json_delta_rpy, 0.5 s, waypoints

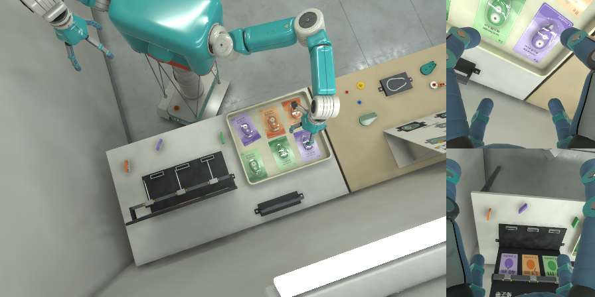R 332 -69 497, 0 0 -100, 0 100 0, 126, tips 0 -73 123, 72 0 123, 0 72 123, -72 0 123. L 243 688 246, 9 9 -99, -90 -42 -12, 96, tips 0 55 124, 55 0 124, 0 -54 123, -55 0 124. Base. Camera 567 465 1201, -14 -5 -99, -37 93 0

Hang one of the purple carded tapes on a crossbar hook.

{"right": {"position": {"x": 0.3, "y": 0.0, "z": -0.1}}, "left": {"position": {"x": -11.1, "y": 66.5, "z": -118.4}, "rotation": {"roll": -2.7, "pitch": 3.8, "yaw": -23.9}, "grip": 0.61, "thumb": {"thumb_x": 0.0, "thumb_y": -5.7, "thumb_z": -0.3}, "index": {"index_x": -9.0, "index_y": 0.0, "index_z": -0.5}, "middle": {"middle_x": 0.0, "middle_y": 8.8, "middle_z": -0.5}, "ring": {"ring_x": 9.1, "ring_y": 0.0, "ring_z": -0.5}}, "base": {"forward": 0.1, "left": 0.0, "turn_left": 0.0}}
